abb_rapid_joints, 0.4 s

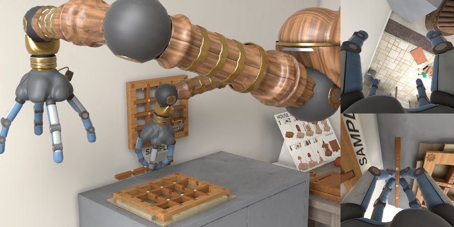R joints 24 89 -102 87 71 -73 -58, 815 -49 63, 31 -4 -95, -56 80 -22, 20, tips 0 -20 178, 20 2 178, 1 20 178, -20 -1 178. L joints 79 109 -88 99 109 -85 86, 627 535 306, 7 -2 -100, -42 -91 -1, 195, tips 0 110 179, 110 0 179, 0 -110 179, -110 0 179. Torso joints 357. Base. Camera -326 1216 600, 62 -75 -20, -77 -63 -2
T_ROB_R: MoveAbsJ [23.8,89.0,-101.6,87.3,71.5,-72.9,-58.5], vmax, fine, tool0;
T_ROB_R: g_MoveTo 20.5;
T_ROB_R: Set_thumb [0.0,-19.8,178.1];
T_ROB_R: Set_index [19.8,1.7,178.0];
T_ROB_R: Set_middle [1.1,20.3,177.9];
T_ROB_R: Set_ring [-20.0,-0.7,178.1];
T_ROB_L: MoveAbsJ [79.1,109.2,-87.5,99.4,109.0,-85.0,86.0], vmax, fine, tool0;
T_ROB_L: g_MoveTo 195.4;
T_ROB_L: Set_thumb [0.0,109.7,178.8];
T_ROB_L: Set_index [109.8,0.0,178.8];
T_ROB_L: Set_middle [0.0,-109.8,178.8];
T_ROB_L: Set_ring [-109.8,0.0,178.8];
Set_torso [357.3];
Set_base [0.0,0.0,0.0];

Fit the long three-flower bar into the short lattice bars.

T_ROB_R: MoveAbsJ [29.3,92.9,-99.0,104.9,72.1,-74.8,-47.5], vmax, fine, tool0;
T_ROB_R: g_MoveTo 5.4;
T_ROB_R: Set_thumb [0.0,-16.9,177.2];
T_ROB_R: Set_index [15.7,-2.1,175.9];
T_ROB_R: Set_middle [-1.9,16.3,175.9];
T_ROB_R: Set_ring [-16.0,1.3,176.1];
T_ROB_L: MoveAbsJ [79.0,109.4,-87.1,99.1,109.2,-85.4,85.9], vmax, fine, tool0;
Set_torso [351.2];
